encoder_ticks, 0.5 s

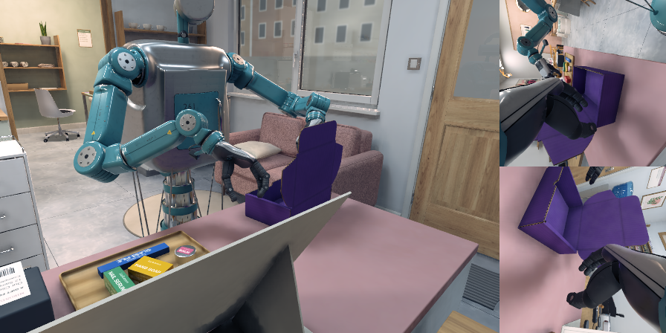R joints 27 31 -26 118 24 -68 -28, 538 -195 919, 52 -28 -81, 56 83 7, 51, tips 15 14 124, 21 80 126, 5 80 125. L joints 50 47 -47 104 82 -55 -82, 529 155 925, 61 -14 -78, 27 96 4, 36, tips 15 -21 124, 21 -73 125, 4 -73 125. Torso joints 306. Base. Camera 1012 -741 1223, -62 72 -31, 76 65 2
2361,2402,1756,3394,2325,1278,1729,51,15,14,124,21,80,126,5,80,125,2613,2581,1510,3230,2981,1422,1114,36,15,-21,124,21,-73,125,4,-73,125,306,0,0,2048

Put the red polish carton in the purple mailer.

2386,2384,1922,3256,2261,1198,1908,51,15,15,124,21,80,126,4,81,125,2831,2465,1514,2833,3236,1048,674,36,15,-22,124,21,-73,125,4,-73,125,306,0,0,2048
